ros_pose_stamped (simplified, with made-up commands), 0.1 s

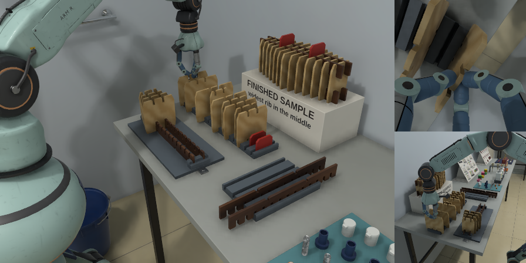R 610 122 118, 0 0 -100, 26 97 0, 5, tips 0 -13 147, 9 6 146, -6 5 146. Base. Camera -194 -730 579, 59 62 -52, 70 -71 -5
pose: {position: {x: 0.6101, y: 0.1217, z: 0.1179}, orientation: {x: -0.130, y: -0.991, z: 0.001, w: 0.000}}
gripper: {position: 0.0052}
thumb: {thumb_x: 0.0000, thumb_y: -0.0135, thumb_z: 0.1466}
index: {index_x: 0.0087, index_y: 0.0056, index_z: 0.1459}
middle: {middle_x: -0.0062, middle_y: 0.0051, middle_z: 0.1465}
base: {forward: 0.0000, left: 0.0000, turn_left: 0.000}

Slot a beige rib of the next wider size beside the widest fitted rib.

pose: {position: {x: 0.6101, y: 0.1217, z: 0.1180}, orientation: {x: -0.130, y: -0.991, z: 0.001, w: 0.000}}
gripper: {position: 0.0091}
thumb: {thumb_x: 0.0000, thumb_y: 0.0076, thumb_z: 0.1346}
index: {index_x: -0.0138, index_y: -0.0083, index_z: 0.1289}
middle: {middle_x: 0.0152, middle_y: -0.0094, middle_z: 0.1285}
